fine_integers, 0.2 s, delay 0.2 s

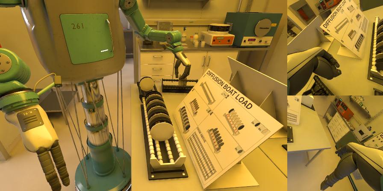R 487 -274 212, 0 0 -100, 100 0 0, 96, tips 15 -12 123, 21 106 124, 4 106 125. L 285 422 173, -8 -20 -98, -95 -28 13, 7, tips 15 -36 124, 21 -57 125, 4 -57 125. Base. Camera 787 -267 517, -66 56 -50, 64 77 1
48696,-27439,21250,-22210,-22209,-5,9600,1504,-1203,12307,2121,10563,12425,405,10632,12533,28516,42240,17303,23647,-17394,790,656,1540,-3567,12408,2075,-5716,12505,435,-5731,12501,0,0,0

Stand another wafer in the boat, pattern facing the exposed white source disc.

48690,-27438,21246,-22222,-22206,4,9600,1500,-1198,12309,2123,10560,12426,403,10630,12534,24508,51851,17492,26335,-13985,-86,647,1548,-3539,12435,2073,-5723,12504,437,-5711,12503,-13,10,1
